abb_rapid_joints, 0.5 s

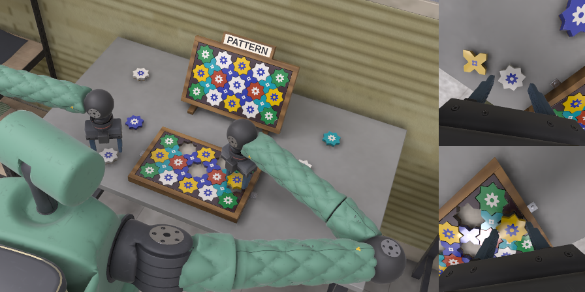R joints 62 69 -65 134 -99 95 -87, 546 -313 58, 0 0 -100, -50 -86 0, 58. L joints 88 48 -97 133 -97 85 -71, 541 125 47, 0 0 -100, 39 -92 0, 71. Torso joints 574. Base. Camera -447 -474 1384, 63 14 -76, 27 -96 4
T_ROB_R: MoveAbsJ [61.8,69.0,-65.5,134.0,-98.8,95.4,-87.2], vmax, fine, tool0;
T_ROB_R: g_MoveTo 58.3;
T_ROB_L: MoveAbsJ [88.3,47.9,-96.8,133.3,-96.7,84.7,-71.5], vmax, fine, tool0;
T_ROB_L: g_MoveTo 71.3;
Set_torso [573.8];
Set_base [0.0,0.0,0.0];

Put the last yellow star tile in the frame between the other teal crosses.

T_ROB_R: MoveAbsJ [60.9,68.9,-66.0,133.8,-100.0,94.5,-87.4], vmax, fine, tool0;
T_ROB_R: g_MoveTo 48.9;
T_ROB_L: MoveAbsJ [87.1,47.8,-97.5,132.9,-98.4,84.1,-71.5], vmax, fine, tool0;
Set_base [0.1,0.0,0.0];
